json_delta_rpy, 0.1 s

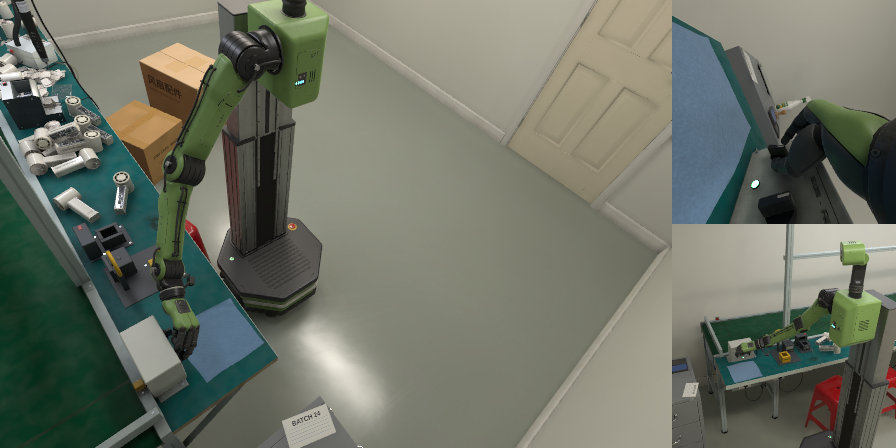R 452 -615 820, 47 -54 -70, 88 23 41, 14, tips 17 27 124, 15 68 125, 7 44 70, -10 40 66. Camera 923 -678 1892, -41 50 -76, 64 76 15

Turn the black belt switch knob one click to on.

{"arm": {"position": {"x": 0.7, "y": 0.4, "z": -0.2}, "grip": 0.21, "middle": {"middle_x": 0.8, "middle_y": 0.0, "middle_z": 1.4}}}
